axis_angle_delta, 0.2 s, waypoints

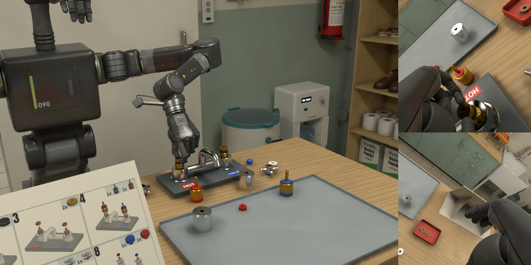R 435 39 1341, 0 0 -100, 100 0 0, 96, tips 15 -12 123, 21 106 124, 4 106 125, -13 107 122, -28 104 102. L 468 261 922, 0 0 -100, -100 7 0, 10, tips 18 -29 107, 18 -64 108, 7 -45 62, -10 -42 56, -22 -42 51. Camera 1453 -177 1402, -84 43 -34, 46 88 -4

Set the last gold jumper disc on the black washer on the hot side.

right position: 0.0 0.0 0.0; rotation: 0.36 -0.77 -0.53 0.1
left position: 0.0 0.0 0.8; gripper: 1.3; thumb: 0.0 0.2 0.0; index: 0.0 -0.2 0.0; middle: 0.0 0.0 0.0; ring: 0.0 0.0 0.0; little: 0.1 0.1 0.1
